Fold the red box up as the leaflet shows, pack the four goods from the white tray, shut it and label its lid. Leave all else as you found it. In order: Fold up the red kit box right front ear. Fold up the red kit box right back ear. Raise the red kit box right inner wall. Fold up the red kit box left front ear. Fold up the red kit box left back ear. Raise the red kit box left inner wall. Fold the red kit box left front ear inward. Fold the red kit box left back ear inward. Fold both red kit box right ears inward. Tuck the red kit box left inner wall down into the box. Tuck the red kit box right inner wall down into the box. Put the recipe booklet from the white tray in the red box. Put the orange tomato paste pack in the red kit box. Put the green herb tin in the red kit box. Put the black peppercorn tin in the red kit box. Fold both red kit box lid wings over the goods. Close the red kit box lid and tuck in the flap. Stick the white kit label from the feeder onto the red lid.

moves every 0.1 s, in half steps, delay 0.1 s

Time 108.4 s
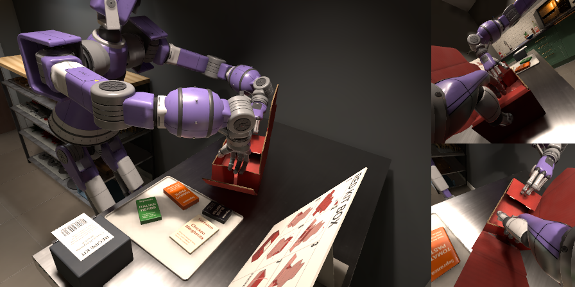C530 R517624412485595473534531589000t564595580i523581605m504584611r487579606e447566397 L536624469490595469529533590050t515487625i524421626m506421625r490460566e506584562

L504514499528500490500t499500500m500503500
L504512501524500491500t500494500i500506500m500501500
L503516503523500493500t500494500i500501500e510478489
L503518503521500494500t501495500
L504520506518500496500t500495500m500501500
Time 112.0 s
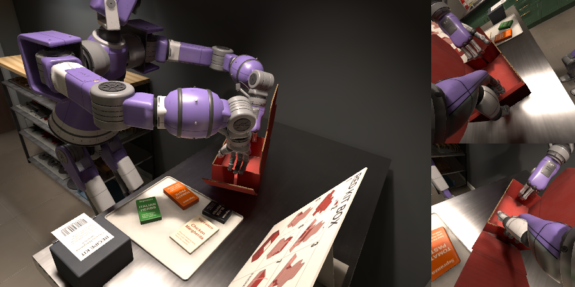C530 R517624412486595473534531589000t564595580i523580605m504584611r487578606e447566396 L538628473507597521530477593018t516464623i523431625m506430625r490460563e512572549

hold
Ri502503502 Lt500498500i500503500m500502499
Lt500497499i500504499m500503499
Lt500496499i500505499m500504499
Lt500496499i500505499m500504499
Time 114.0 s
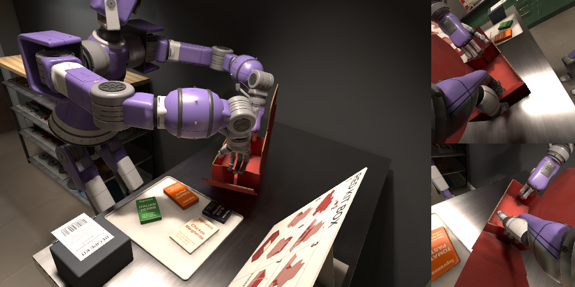C530 R517624412486595473534531589000t564595580i523580605m504584611r487578606e447566396 L538628473508597521530477593005t516457622i524436625m506437624r490459559e512572550

Rr499504502 L501502498499500502500
Ri502503502 L502506501492500504500t503478489i498514495m499512495r500499499
L503510505481498506500
L504516506474498508500t504476488i498515495m499513495
Rr498503502 L504524506473500510500
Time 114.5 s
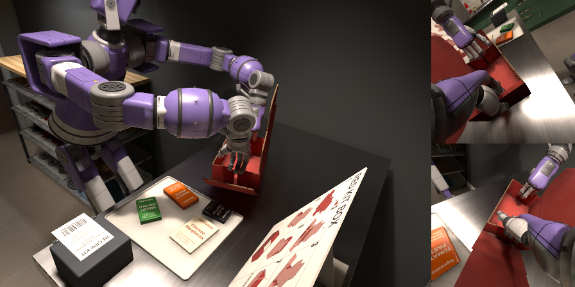C530 R517624412486595473534531589000t564595580i523580605m504584611r487579606e447566396 L538628473505599513529487595004t515456622i523437625m506437624r490458558e511575554

L504530506478500510500t504475487i499516494m500514494r500500499e487522525
Ri501502502 L504536506483500507500t504473486i498516494m500514493
L504542506t504472485
Rr499502502 L504546506498498506500t504470484m499513493
L504548508t504469483i498515494m498513493
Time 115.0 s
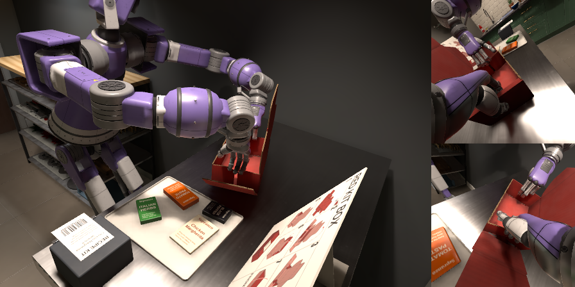C530 R517624412486595473534531589000t564595580i523581605m504584611r486579606e447566397 L538629473502600496531503595003t516458623i523440625m507440624r490455558e509577558

Ri502501502 L504550508t504468482
Rr499502501 Lt504467481i498516493m499514493
L504550508t504466480r500501499
hold
hold
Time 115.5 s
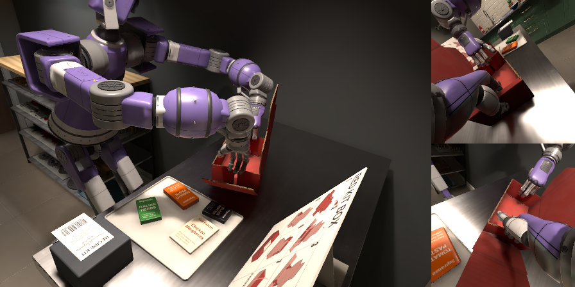C530 R517624412486595473535531589000t564595580i523580605m504584611r486578606e447566397 L538629473503600496532503595003t516458623i524441624m507441624r490455557e509577558

L503540505t504468481m499513493
Ri503501502 L501532503t503473486i498512495m499510495
Rr500502501 L502534501t502477489i498510496m499508496
L502536501t502480491i498508497m499506497
L501540503t501482492i498507497m499505497r500501499
L501544503t501483493i499506498m499504498
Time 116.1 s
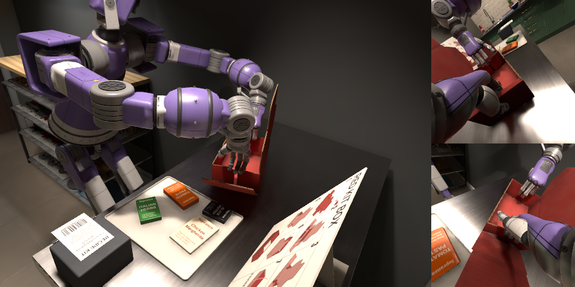C530 R517624412485595473534531589000t564595580i523580605m504584611r487578606e448566397 L538629472502600496531503595004t516460623i523441624m506441623r490455557e509578558

L503546503t501483494
L503548505t501484494i500504499m500503499
Ri502502502 Lm500502499
L502546507t501483494r500501500
Rr499501501 Li499502499
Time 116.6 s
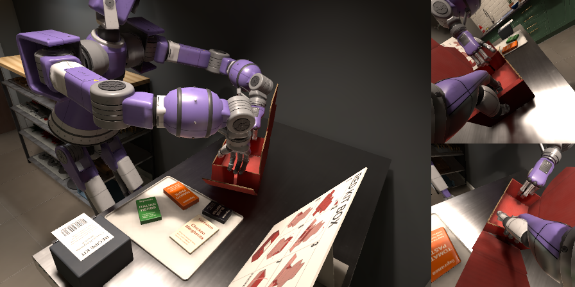C530 R517624412485595473535531589000t564595580i523580605m504584611r487578606e448566397 L538630472503600496531503595005t516463624i523443624m506442623r490456555e509578557

Ri502503502
Lt500484495m500501500
L501542504501496511500t500486495i500501500m500499500
L499540502499496510500t500488496i500499500
L499540504497498509500t500488497m500498501
Rr499502501 L501542504497498509500t500488496
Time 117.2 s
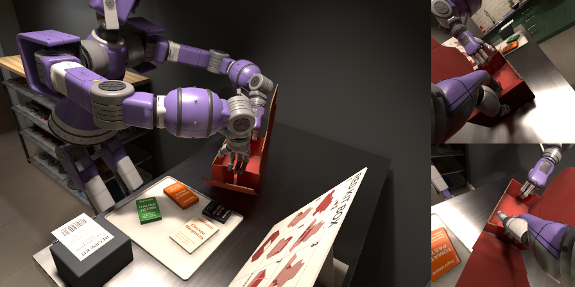C530 R517624412485595473534531589000t564595580i523580605m504584611r487578606e448566397 L537630471502600494531505595007t516464624i523442623m506442623r490456555e509578558

Ri501502502 L501544504t500489497i500499501m500498501
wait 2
Rr499502501
Lt500488497
Ri501502503
hold
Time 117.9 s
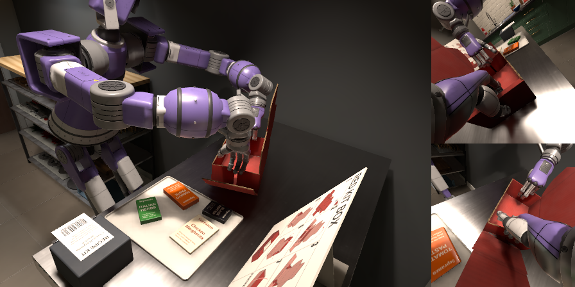C530 R517624412485595473534531589000t564595580i523580605m504584611r487578606e448566397 L537630471502600492531507595011t516466625i523441624m506440624r490456554e508579558

Li500499500
Rr499502501
Ri502503502 Lt500488496
hold
hold
Ri502503502
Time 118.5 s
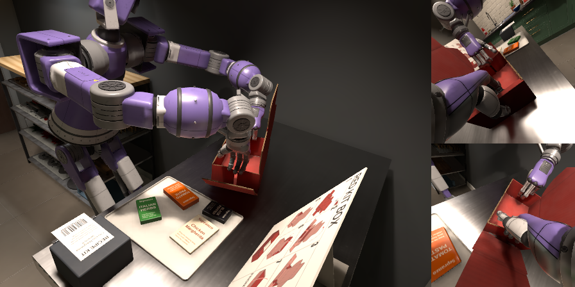C530 R517624412485595473534531589000t564595580i523580605m504584611r487578606e448566397 L537630471502600492531507595012t516466625i523440624m506440624r490457554e508579558

Lt500488497
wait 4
Rr500502501
hold
hold
hold
Rr499501501
hold
hold
hold
L501526509510498508500t500486496i500501500
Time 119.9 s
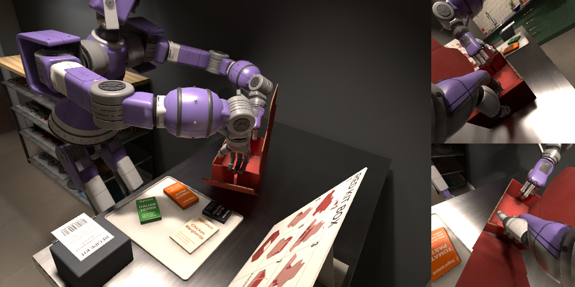C530 R517624412485595473534531589000t564595580i523581605m504584611r487578606e448566397 L537630471502600492531507595012t516467625i523440624m506440624r490457554e508579558

Ri502502503 L501510509518498504500t501482494i500503499m500503499
L499502504525498500500t501482494i500504499
L499498497530498497500m500503499
Ri501502502r499502502 L498498493533498496500i499505499m500503499
L498500493532498494500i499506498m500504499e514470458
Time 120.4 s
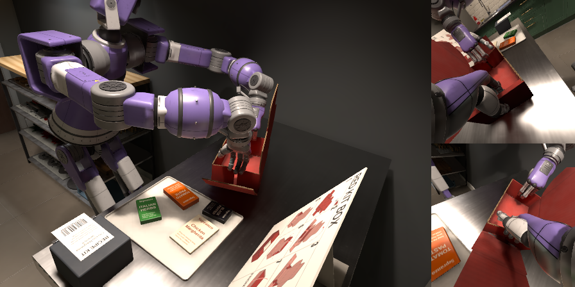C530 R518624412485595473534531589000t564595580i524580606m504584611r487578605e447566397 L537629472504599511530488595005t515460624i523440625m506440624r490457555e511574552

L499508496521498494500i499507498
L501518498
Rr498503502 L501524498
Ri501502501 L500530500
L502534501
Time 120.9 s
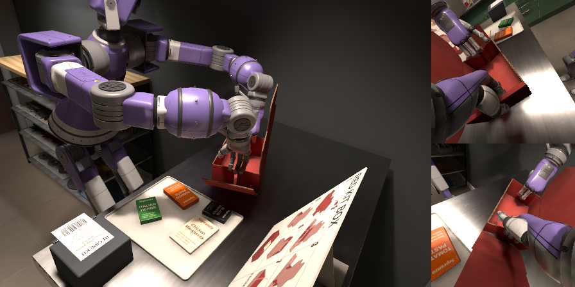C530 R517624412485595472534531589000t564595580i523580606m504584611r487578606e447566397 L537630472508597523528476593005t515461624i523441624m506441623r490457556e512572548

L502532501
Lt502484494i500503499
L501528503
hold
hold
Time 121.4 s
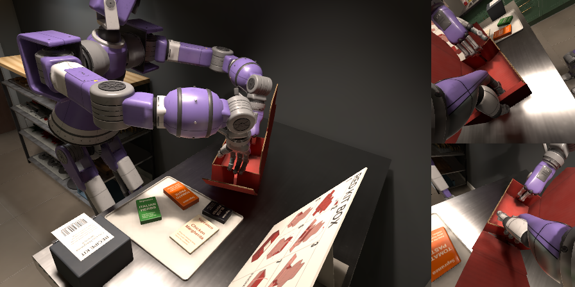C530 R517624412485595473534531589000t564595580i523581605m504584611r487578606e447566396 L537631472509597523528476593005t515463624i523443624m506443623r490457553e512573548

Rr498503501 L501520504496500505500t502479492i499505498m500503498r500500503
Ri501501501 L501516504491500508500t504467484i498511496m499509496r500500504
L501514504t505459477i498515493m499513493r500500503
Lt506459476
Ri501501502 L501520503508498501500t506458475i497515493
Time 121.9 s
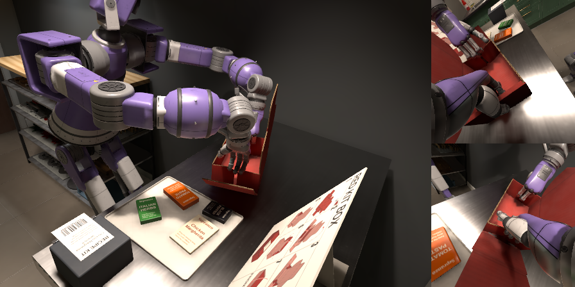C530 R517624412486595473534531589000t564595580i523580605m504584611r487578605e447566396 L537631471508598519530479593003t515463624i524444623m506444622r490457554e512573549

L500526500515498499500m500512494r500500502
Rr499503502 L501530498522498497500t506459476
L501532498524498497500
L501534498525498495500m498514493
Rr499503502 L500536500522500497500
